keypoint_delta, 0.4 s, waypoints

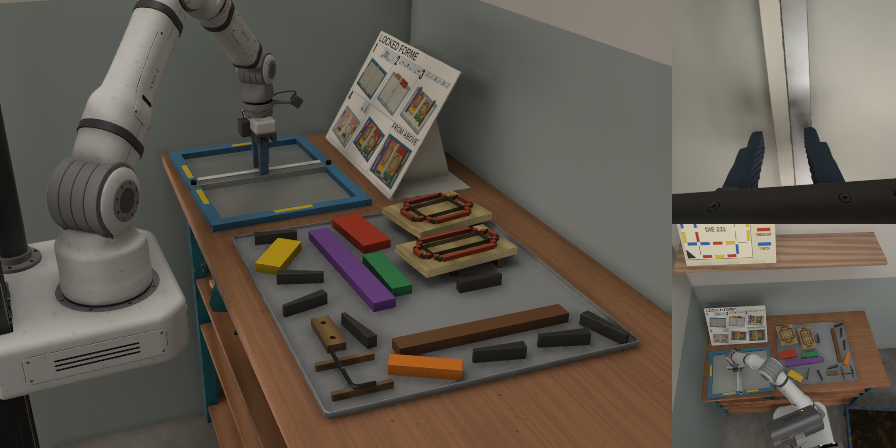R -174 661 1689, 0 100 0, 37 0 -93, 37. Base. Camera 692, 0 43 90, 100 1 0

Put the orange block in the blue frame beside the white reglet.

R501478500500501501499500500
